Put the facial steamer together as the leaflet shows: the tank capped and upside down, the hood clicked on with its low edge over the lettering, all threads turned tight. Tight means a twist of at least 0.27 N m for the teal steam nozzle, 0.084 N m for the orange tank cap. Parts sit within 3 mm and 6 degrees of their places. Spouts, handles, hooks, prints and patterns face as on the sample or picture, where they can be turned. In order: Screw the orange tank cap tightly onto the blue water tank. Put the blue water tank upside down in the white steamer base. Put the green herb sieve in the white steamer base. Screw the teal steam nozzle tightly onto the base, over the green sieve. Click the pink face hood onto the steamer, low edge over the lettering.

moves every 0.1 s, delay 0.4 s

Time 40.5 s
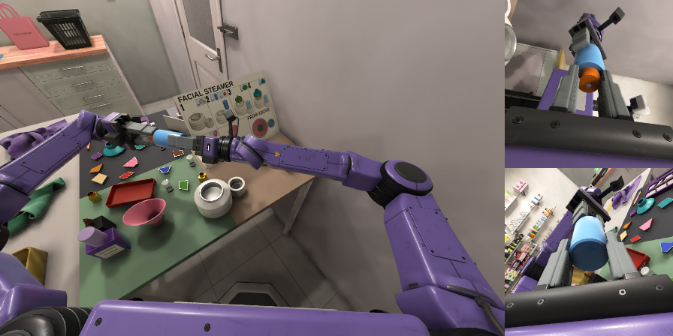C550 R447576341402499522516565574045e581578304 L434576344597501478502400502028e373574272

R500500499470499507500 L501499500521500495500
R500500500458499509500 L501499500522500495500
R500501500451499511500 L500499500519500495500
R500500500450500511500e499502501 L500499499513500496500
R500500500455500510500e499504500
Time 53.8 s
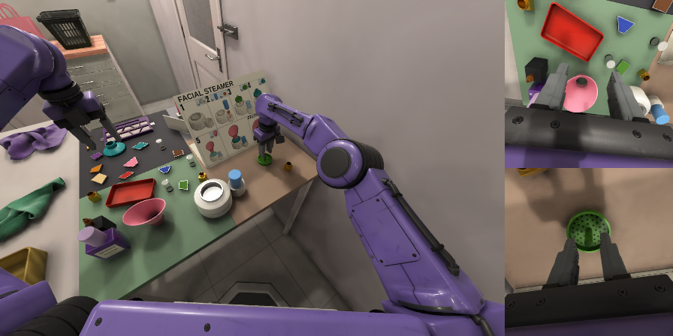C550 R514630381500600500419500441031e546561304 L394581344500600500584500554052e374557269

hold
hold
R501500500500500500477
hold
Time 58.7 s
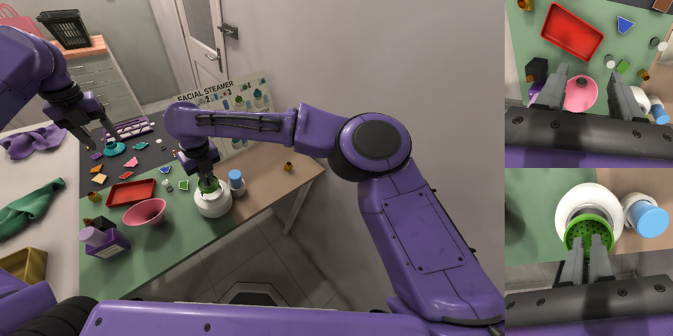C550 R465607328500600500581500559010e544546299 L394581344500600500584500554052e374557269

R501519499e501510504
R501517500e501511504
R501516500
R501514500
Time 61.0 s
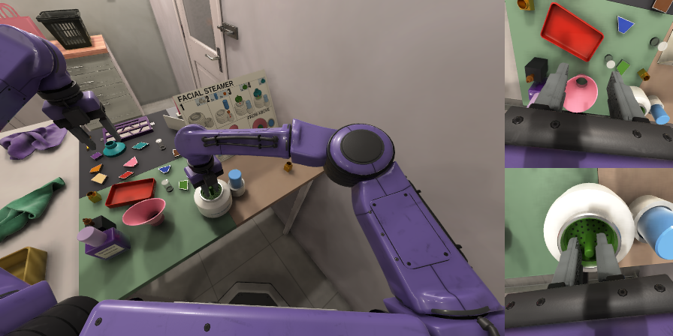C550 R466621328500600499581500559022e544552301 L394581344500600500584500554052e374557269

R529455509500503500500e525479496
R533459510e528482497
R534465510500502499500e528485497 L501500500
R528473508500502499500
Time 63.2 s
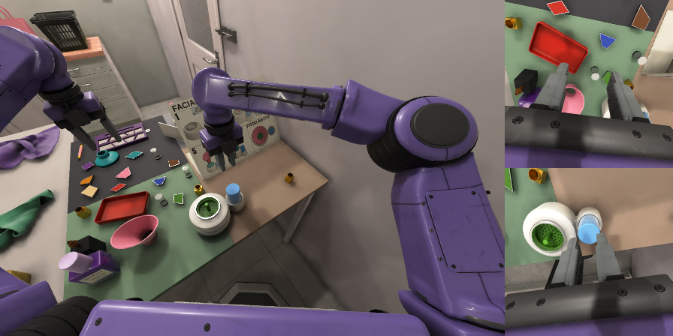C550 R481594333500600500583500555022e558539298 L395581344500600500584499554052e374558269

B529500500
B513500500
hold
hold
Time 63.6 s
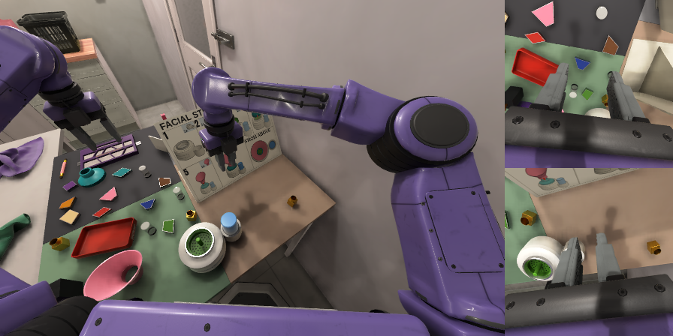C550 R481594332500600500583500555022e558539297 L395582344500600500584500554052e374557268

hold
hold
hold
L496503501500496500500
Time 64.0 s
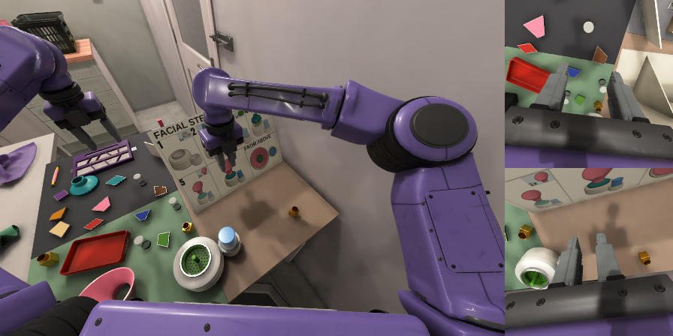C550 R481594332500600499583500555022e558539297 L395582344500600500584500554052e374557268

L491505499500490500500
L481510500500479500500
L472517501500470500500
L463523503500460500500
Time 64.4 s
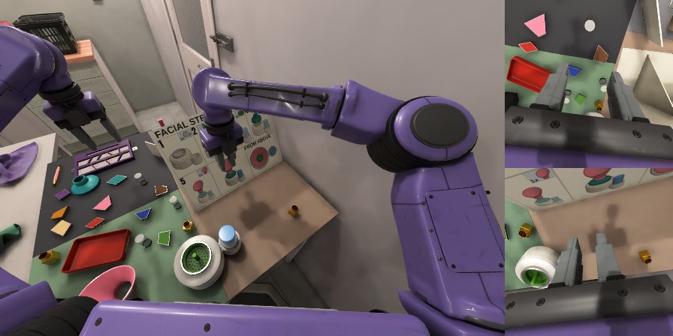C550 R481594333500600500583500555022e558539298 L395582344500600500584500554052e374557268

L457527503500454500500
L453528503500449500500
L452529503500448500503
L452529503499448501500
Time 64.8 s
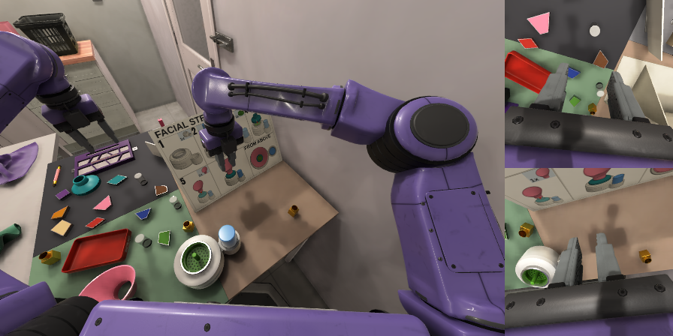C550 R481594333500600500583500555022e558539298 L390584344500600500573500568052e373559268

L452529503499448501500
R500500500 L452529503500448501500
L451529503500448501500
L451530503500447501500e501508507
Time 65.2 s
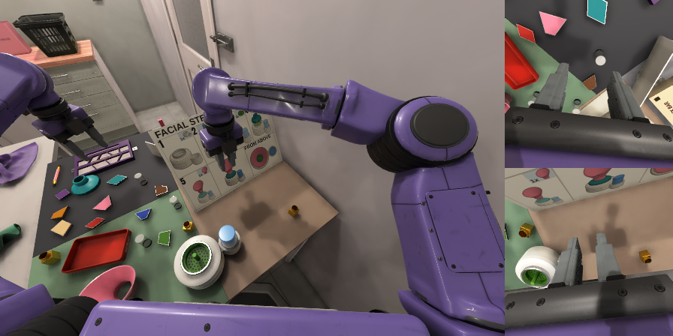C550 R481594333500600500583500555022e558539298 L376593345501600500529500596052e371561265

L451530503500447501500e503506510
L452530503500447501500
L453530503500448501500
L456531503500450501500
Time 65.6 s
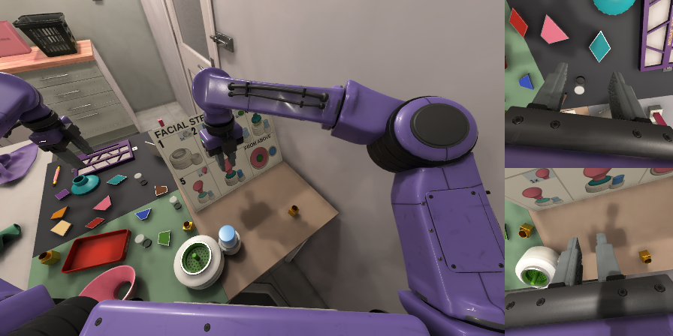C550 R481594333500600500583500555022e558539298 L361602346501600500472501596055e371563265

L461533502500453501500
L470533502501461501500
L479532502501469501500
L488526501501481501500
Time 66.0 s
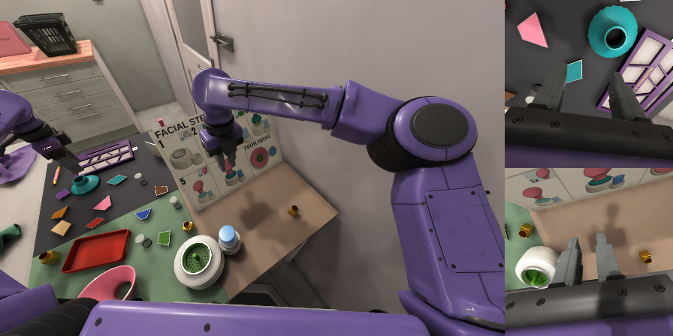C550 R481594333500600500583500555022e558539298 L345612347501600499424501565055e372564269

L494519501500490500500
L498511500500496500500
hold
hold
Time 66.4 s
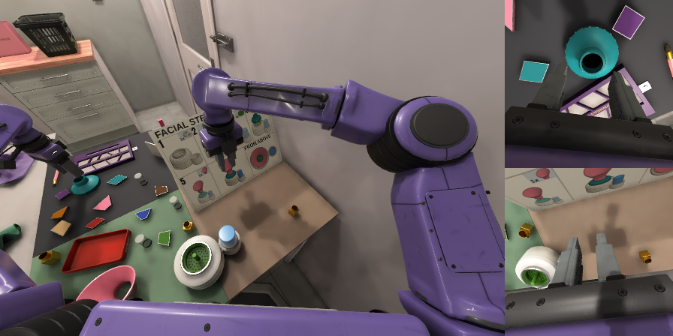C550 R481594333500600500583500555022e558539298 L334622348500600499403500524055e375566275

hold
hold
hold
hold
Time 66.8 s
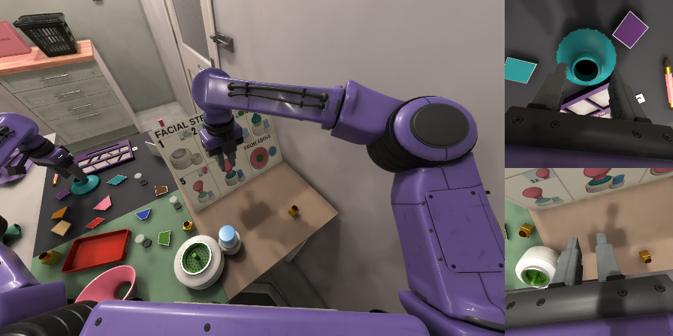C550 R481594333500600500583500555022e558539298 L333627348500600499401500515055e376568277

L501501500
L502502499
L503506498
L503509497501500500500
L502513498
L502514498
L501513499
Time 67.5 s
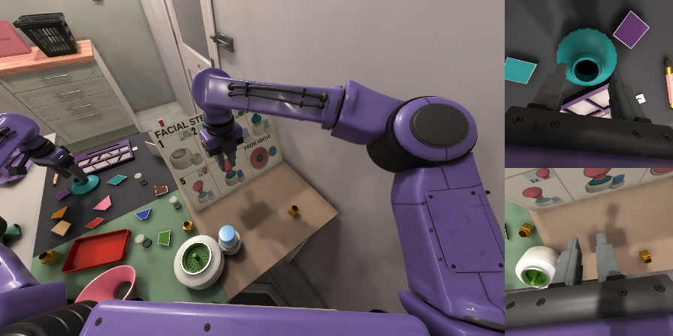C550 R481594333500600500583500555022e558539298 L333628348500600499401500515055e376568276

L501509499
L500506500
hold
hold
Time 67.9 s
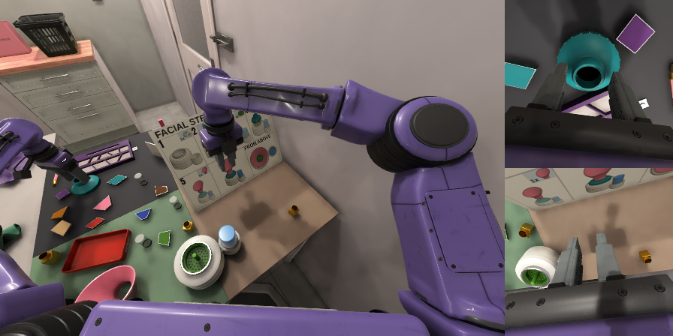C550 R481594333500600500583500555022e558539298 L334631347500600500401500515055e375568274

L500500500500500500479
hold
hold
hold
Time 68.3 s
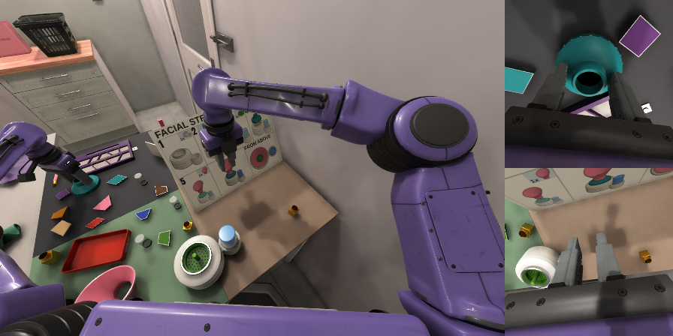C550 R481594333500600500583500555022e558539298 L334634347500600500401500515055e375569274

hold
hold
L501495500
L501489500
L501478500500499501500
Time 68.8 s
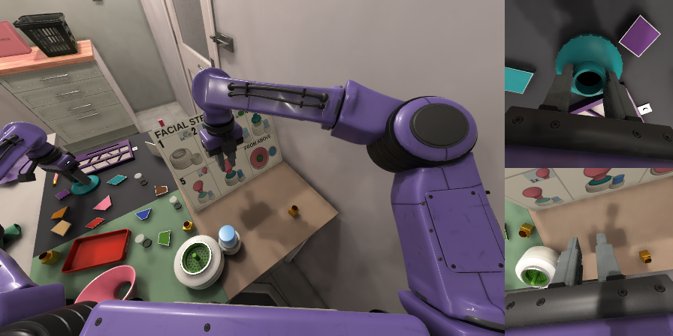C550 R481594333500600500583500555022e558539298 L334634347500600500401500515041e375569275

L501467499500496500500
L505457500500491500500e499490495
L510452500500485500500
L519454501500477500500
L528459502500470500500
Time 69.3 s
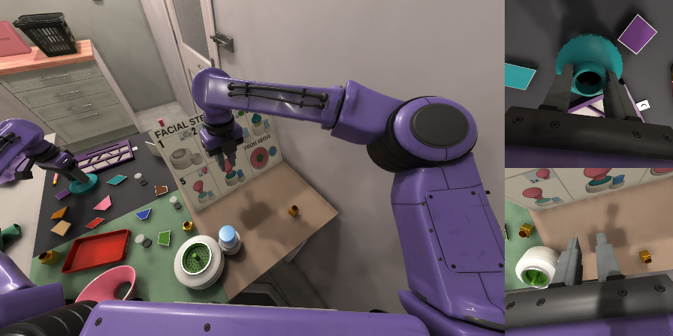C550 R481594333500600500583500555022e558539298 L334630347500600500401500514041e375568274

L538467503500466500500
L546475503499464499500
L552482504499463499500
L555486504499462499500
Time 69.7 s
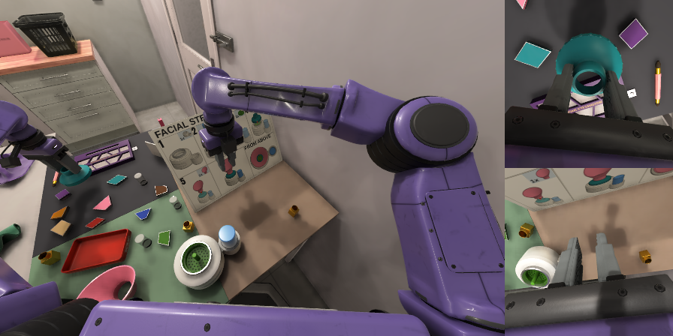C550 R481594333500600500583500555022e558539298 L337616347500600501400500497041e374564272

L556488505500462499500e498497495
L557489504500462499500e499497497
L556489504500462499500e501495500
L556490504500462500500
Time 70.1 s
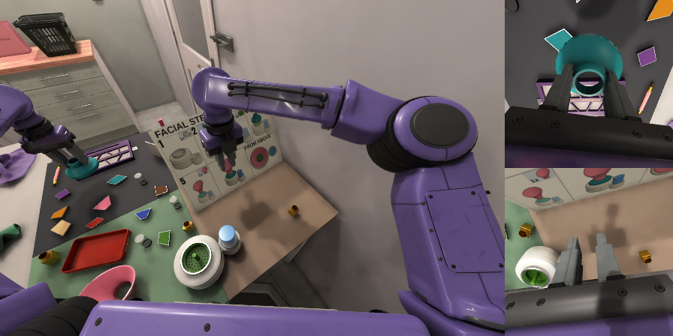C550 R481594333500600500583500555022e558539298 L351608349499600500409500459041e373561268

L556489504500462500500
L557489504500462500500
L557489504500462499500
L556489504500462499500
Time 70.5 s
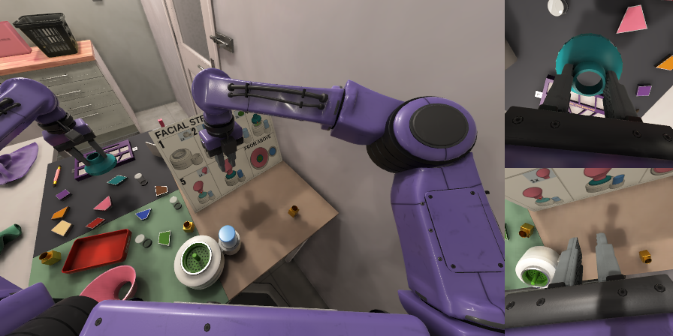C550 R481594333500600500583500555022e558539298 L369605350500600500433500426041e372560267

L555489504500462499500
L553489504500463499500e513481513
L548490504500467499500
L542492503500472500500
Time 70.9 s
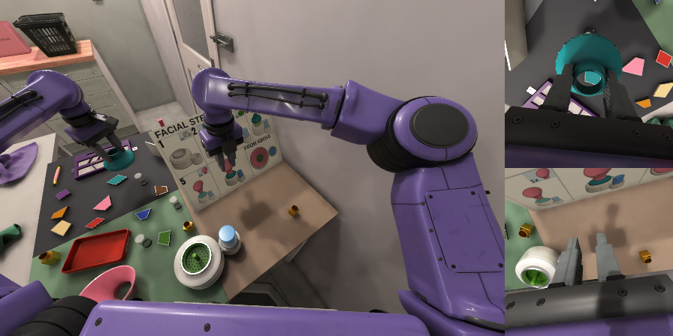C550 R481594333500600500583500555022e558539298 L386601351499600500469500405041e374556268

L531493502500479500500
L521495502500485500500
L512497501
hold
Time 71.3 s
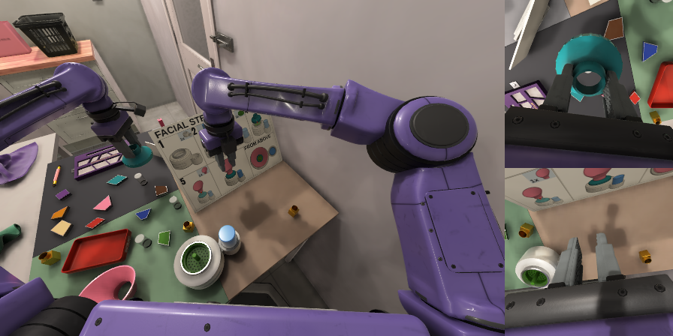C550 R481594333500600500583500555022e558539298 L403598353500600500507500400041e378549272

hold
hold
B499500500
B493500500
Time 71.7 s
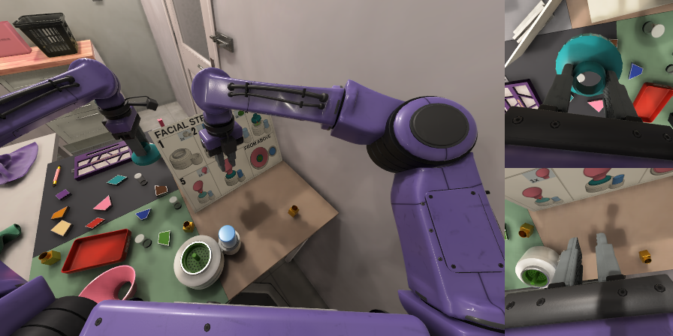C550 R481594333500600500583500555022e558539298 L410596353500600500524500403041e381545274

B481500500
B467500500
B454500499
B444500499
B437500499
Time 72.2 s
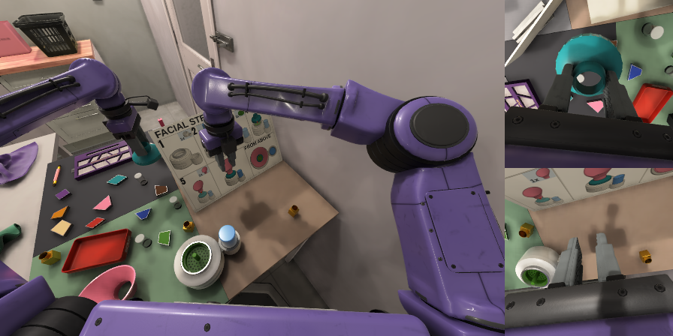C550 R481594332500600500583500555022e558539298 L410597353500600500524500403041e381545274

B434500499
B433500499
B436500499
B443500499
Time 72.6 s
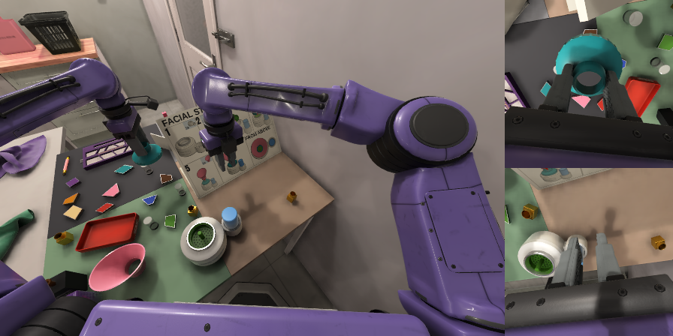C550 R481594333500600500583500555022e558539298 L410597353500600500524500403041e381545274

B453500500
B464500500
B478500500
hold
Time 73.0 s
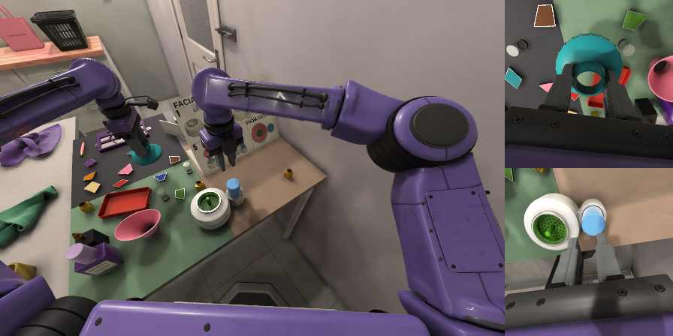C550 R481594333500600500583500555022e558539298 L410596353500600500524500403041e381545275

hold
hold
hold
hold
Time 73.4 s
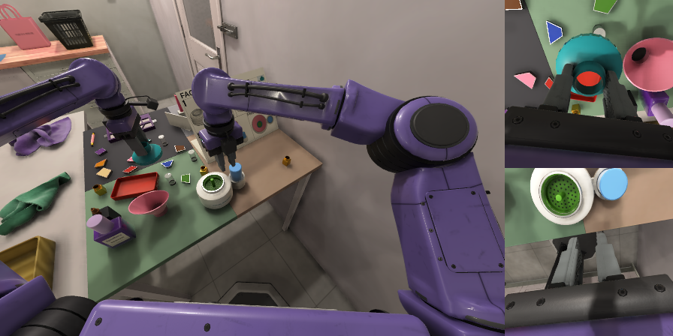C550 R481594333500600500583500555022e558539299 L410596354500600501524501403041e381545276

hold
Le503493499
Le508482497
Le514471496
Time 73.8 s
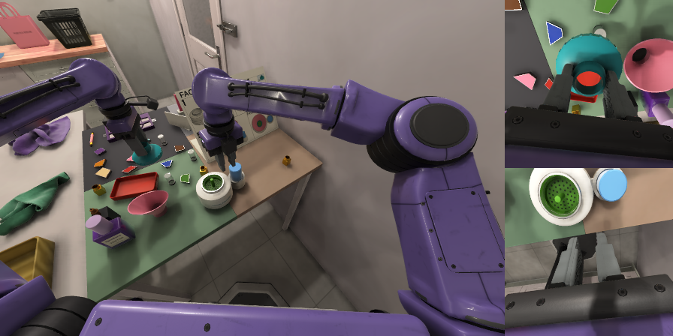C550 R481594332500600500583500555022e558539297 L410597353500600500524500403041e381545274

Le519465495
Le523463495
L500499499e527463496
Le531463497
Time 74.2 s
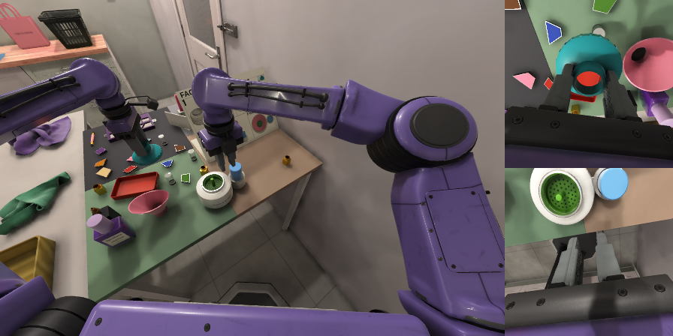C550 R481594333500600500583500555022e558539298 L410597353500600500524500403041e382543274

Le535464499
L499499500e537466500
Le530475501
hold
